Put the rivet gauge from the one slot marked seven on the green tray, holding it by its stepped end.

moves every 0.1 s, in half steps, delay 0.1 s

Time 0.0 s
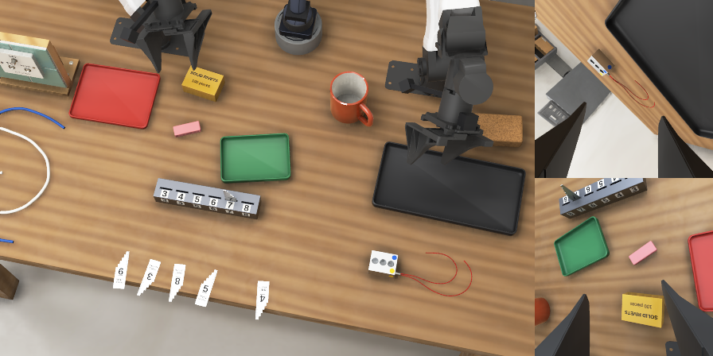C567 R439872470529581449410541513075 L551882418477564427585550518075

hold
L487496501497500500500
L467492502495502497500
L436486500492502494500
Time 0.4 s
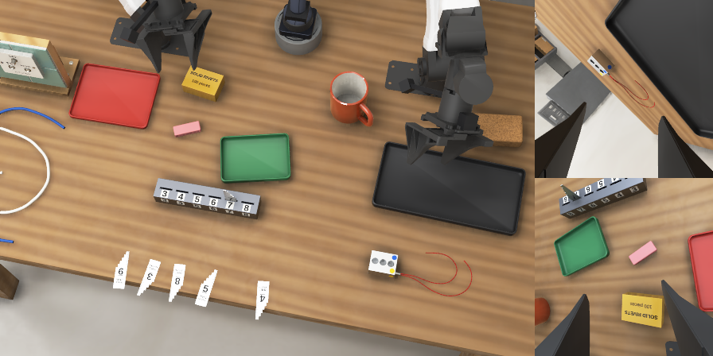C567 R439872470529581449410541513075 L551882418477564427585550517075

L405478496494504490500
L387478493494500487500
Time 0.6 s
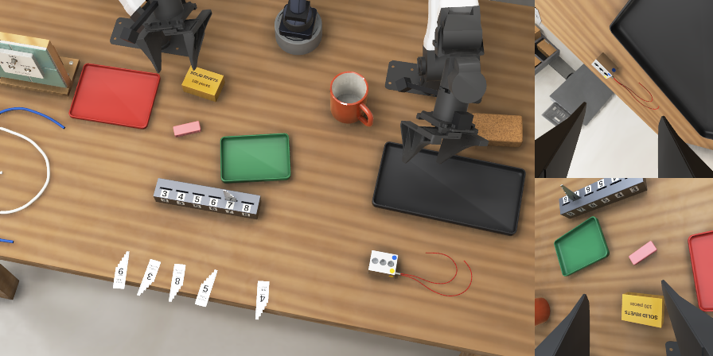C567 R439872470529581449410541513075 L545881420474563427586549512075

L380478489494496487500
L378468480488490487500
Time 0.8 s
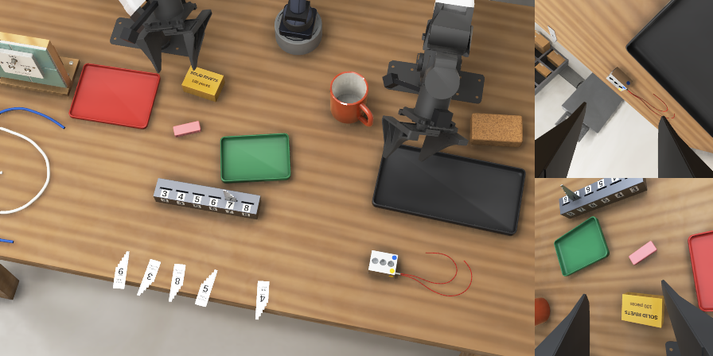C567 R439872470529581449410541513075 L535883422471566431589546506075

L374466476484486488500
L370470477484486488500
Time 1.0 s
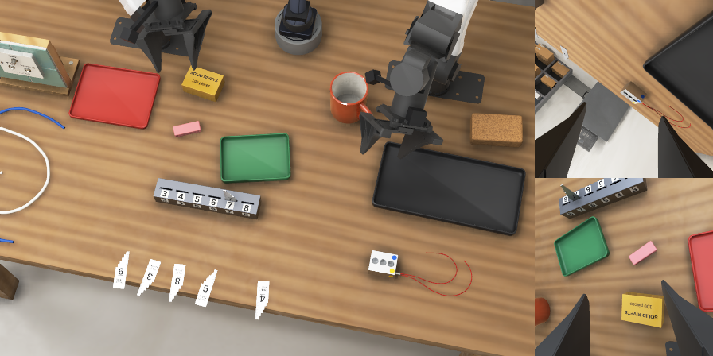C567 R439872470529581449410541513075 L525882423471567432591542503075

L369470480482486489500
L369472482482488489500
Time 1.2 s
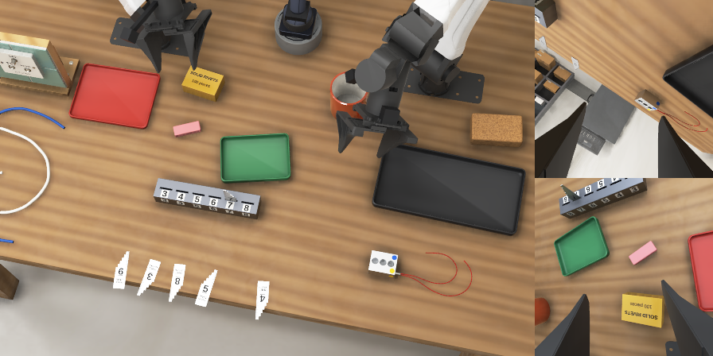C567 R439872470529581449410541513075 L515882424473568432593537501075

L371476484485492486487
L370480487487494485500
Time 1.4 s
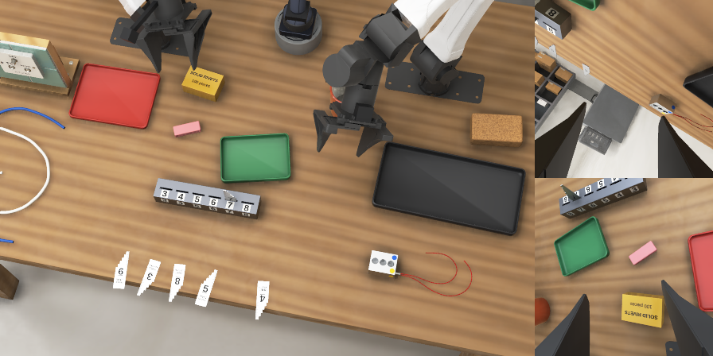C567 R439872470529581449410541513075 L508881424475568431594534500075

L367484489488498484483
L369490494488502481500
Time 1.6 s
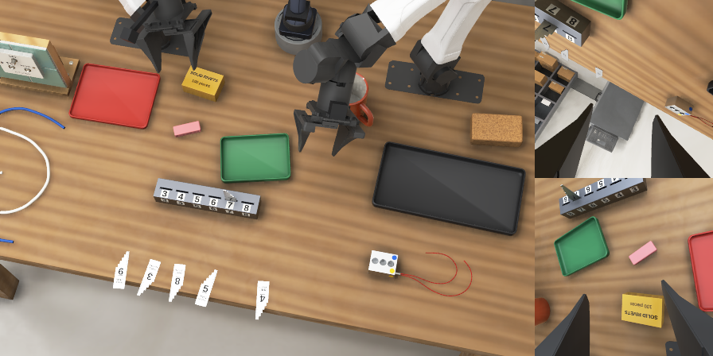C567 R439872470529581449410541513075 L497880424477567429595531498062

L371498494489506475485
L373504492489510472500
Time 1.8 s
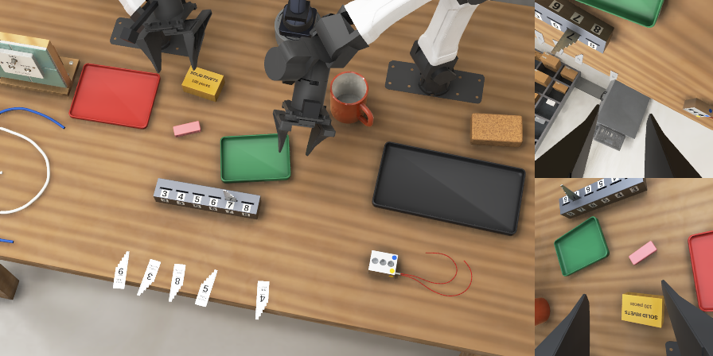C567 R439872470529581449410541513075 L484879424478566428596527495039

L375510488489512470500
L386518483489514467500
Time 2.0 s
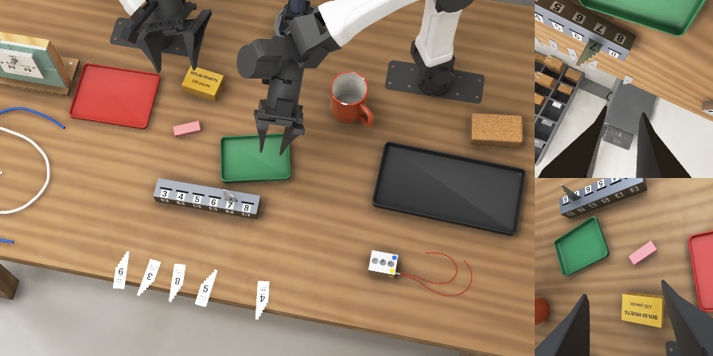C567 R439872470529581449410541513075 L474879424479565427597522492035

L404526479489516464500
L431528470489516467500
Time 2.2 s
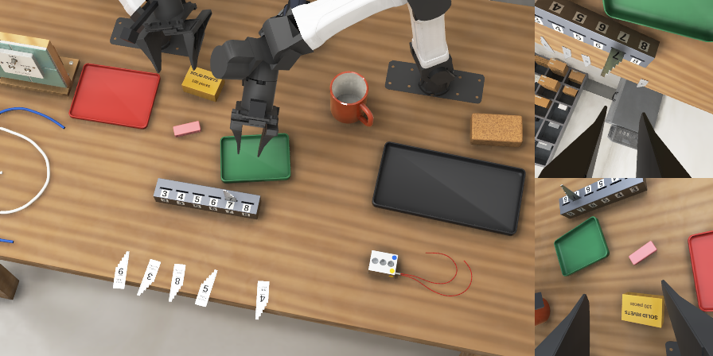C567 R439872470529581449410541513075 L466880423479565427598519489035

L458526459
L483518459491508478500
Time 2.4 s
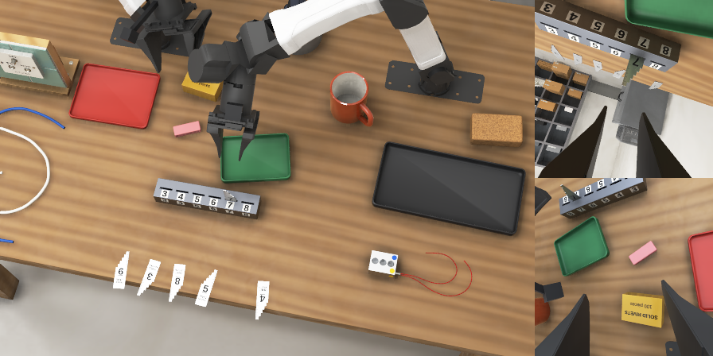C567 R439872470529581449410541513075 L458881422480564426598514485035

hold
hold
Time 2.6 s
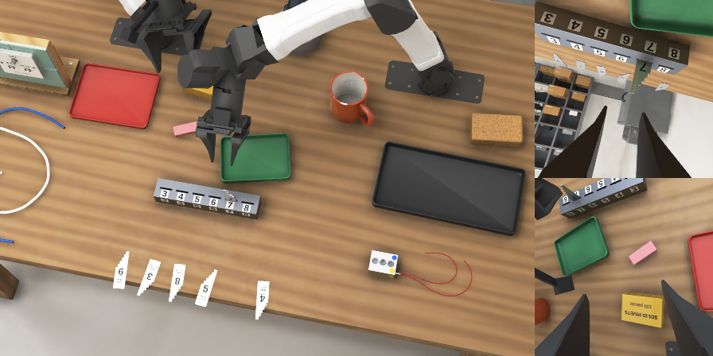C567 R439872470529581449410541513075 L456884420481564426598508482035

hold
L501504483496500496500
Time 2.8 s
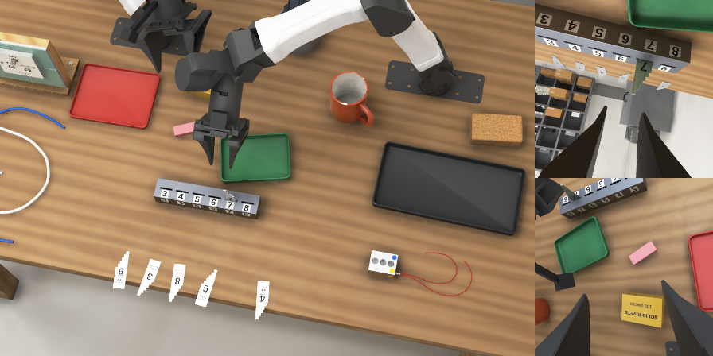C567 R439872470529581449410541513075 L456884419482564426598506481035

L504526483500500494500
L508550479506500495497
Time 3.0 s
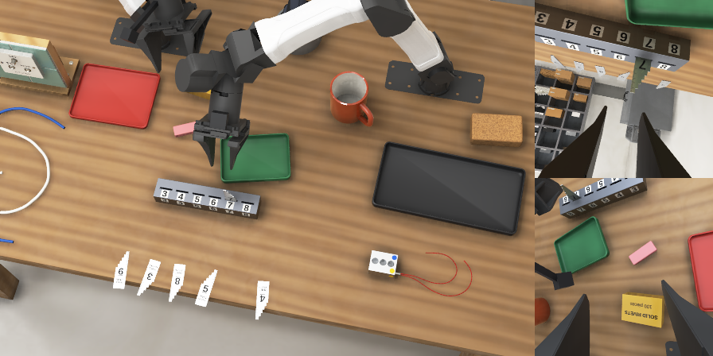C567 R439872470529581449410541513075 L456884418482564425598505481035

L513564470
L516578464507502493500
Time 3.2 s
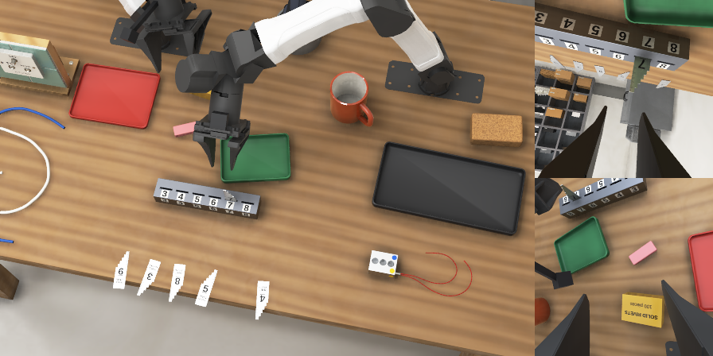C567 R439872470529581449410541513075 L457884417482564425598505481032

L515582463509502492500
L506574465
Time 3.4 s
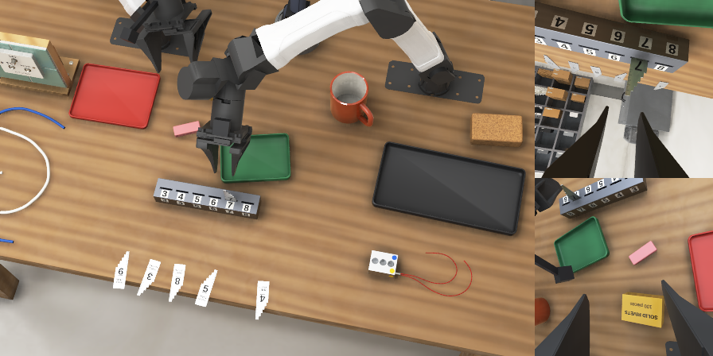C567 R439872470529581449410541513075 L458887415483565426598505482032

L496558469
L493548474
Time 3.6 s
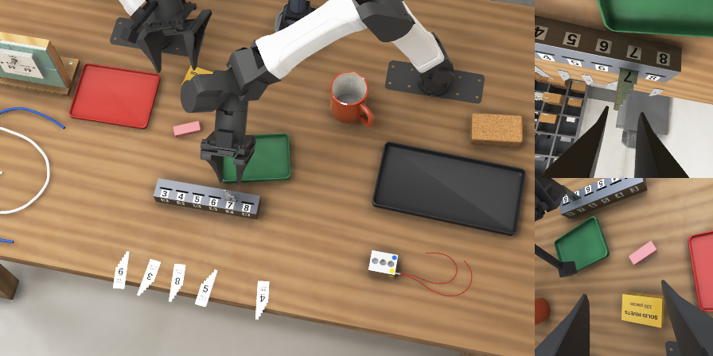C567 R439872470529581449410541513075 L460891412485566427598503483032

L491540481
L492534485
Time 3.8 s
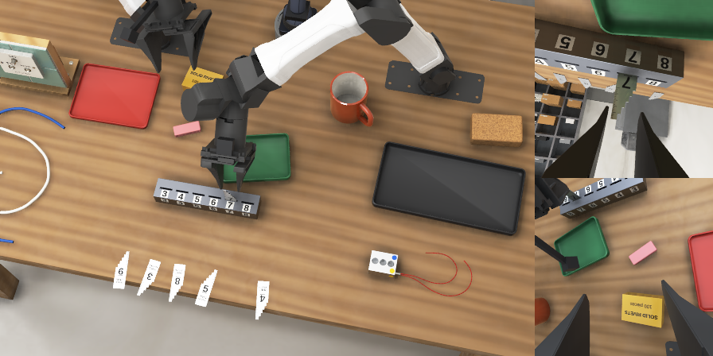C567 R439872470529581449410541513075 L459894410485566427598503482032

hold
L498528494
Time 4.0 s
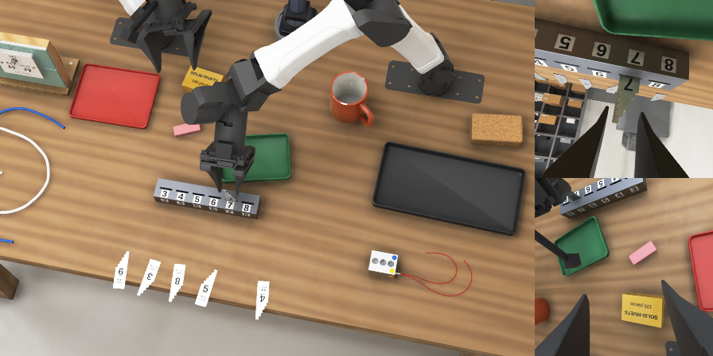C567 R439872470529581449410541513075 L459894409484566427598504482032

hold
hold
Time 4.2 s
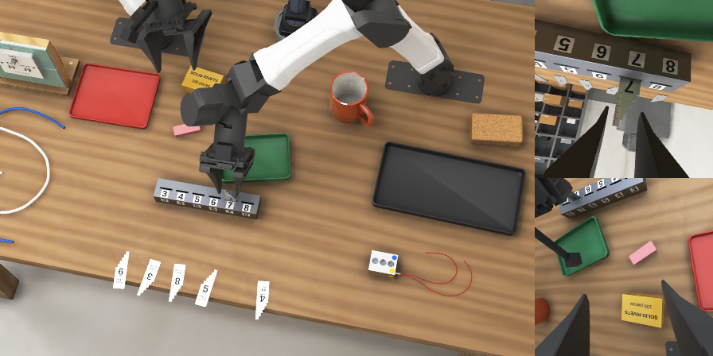C567 R439872470529581449410541513075 L458895409484566427598504482032

L494518505501506499495
L489512512501508501500
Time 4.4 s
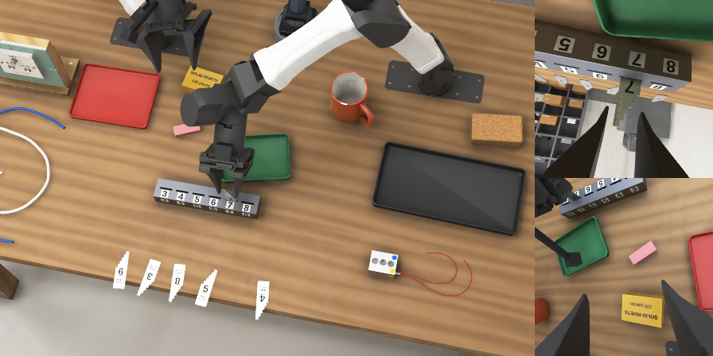C567 R439872470529581449410541513075 L458895409484566427598504482030

L489512515
L491512514503506500495
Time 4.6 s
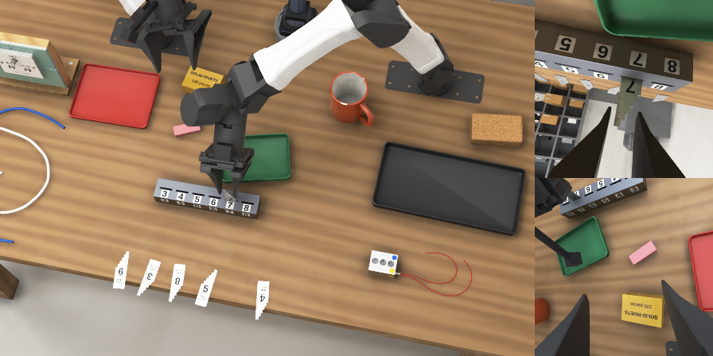C567 R439872470529581449410541513075 L458895409483566427598504481027

hold
L492506509501504501495
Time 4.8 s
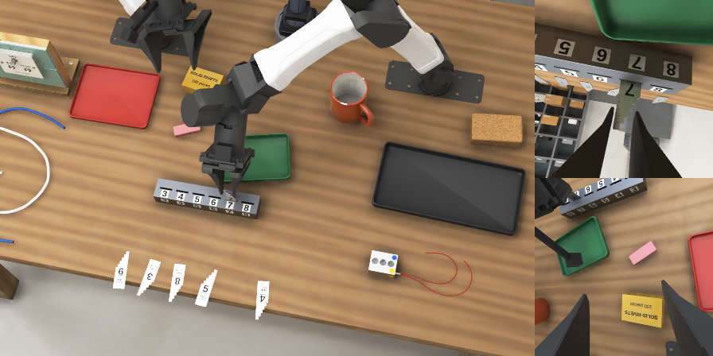C567 R439872470529581449410541513075 L458895410483566427598504480022

hold
L492506509500504500495
